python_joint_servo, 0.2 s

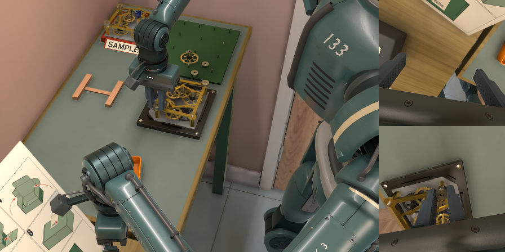R joints 80 48 -106 104 78 -69 -14, 423 -218 64, -2 0 -100, 95 -30 -2, 18. L joints 57 42 -61 102 67 -100 51, 456 205 137, 0 0 -100, 0 -100 0, 110. Torso joints 503. Base. Camera 331 665 940, 1 -68 -73, -100 -3 1
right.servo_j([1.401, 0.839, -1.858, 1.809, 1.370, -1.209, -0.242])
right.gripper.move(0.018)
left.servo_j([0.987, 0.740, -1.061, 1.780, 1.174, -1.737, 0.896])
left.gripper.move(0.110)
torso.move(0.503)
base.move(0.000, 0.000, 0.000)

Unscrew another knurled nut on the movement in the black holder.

right.servo_j([1.418, 0.837, -1.878, 1.804, 1.392, -1.201, -0.775])
right.gripper.move(0.000)
